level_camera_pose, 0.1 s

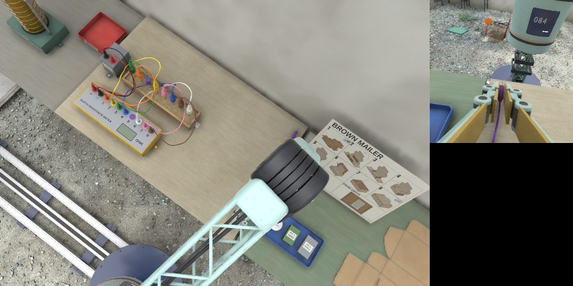R 203 1232 17, -47 58 -67, -82 0 57, 11. Camera 1282, 9 96 26, 100 -9 0
R551808254453558433418500557011

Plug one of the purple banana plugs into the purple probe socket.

R551795259455562435418500557000
